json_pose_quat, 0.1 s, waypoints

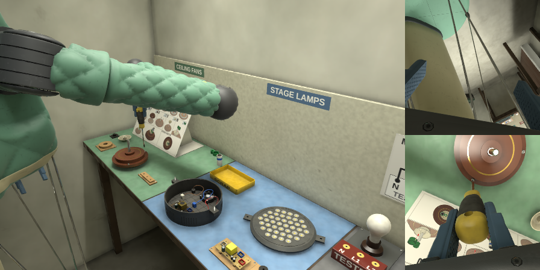R 652 -2 228, -3 -1 -100, -37 93 0, 31. L 244 278 -8, -16 -65 -74, 51 -70 50, 110. Base. Camera -295 -895 679, 79 46 -41, 50 -87 -2
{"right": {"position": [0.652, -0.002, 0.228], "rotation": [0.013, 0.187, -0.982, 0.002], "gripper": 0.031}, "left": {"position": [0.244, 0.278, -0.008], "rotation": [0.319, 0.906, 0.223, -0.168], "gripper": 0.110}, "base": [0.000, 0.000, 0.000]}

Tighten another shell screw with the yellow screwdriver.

{"right": {"position": [0.651, -0.002, 0.230], "rotation": [0.012, 0.521, -0.853, 0.007], "gripper": 0.022}, "left": {"position": [0.244, 0.279, -0.007]}}
